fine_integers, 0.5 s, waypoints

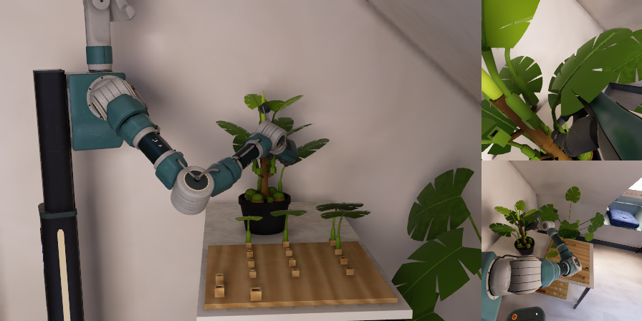R 571 -73 246, -7 83 -55, 100 6 -3, 2, tips 16 35 124, 16 57 125, 7 45 63, -10 43 56, -22 42 51. Base. Camera -196 -1810 594, 35 92 -19, 93 -36 -2
57142,-7329,24608,-15691,-16442,-8154,158,1601,3471,12380,1588,5730,12529,684,4528,6257,-1010,4341,5563,-2212,4192,5115,0,0,0

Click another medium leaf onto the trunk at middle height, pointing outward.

57098,-7221,24172,-15642,-16463,-8130,0,1807,5080,11792,1863,4242,11930,678,4471,6312,-1021,4367,5537,-2174,4196,5129,2,1,-1
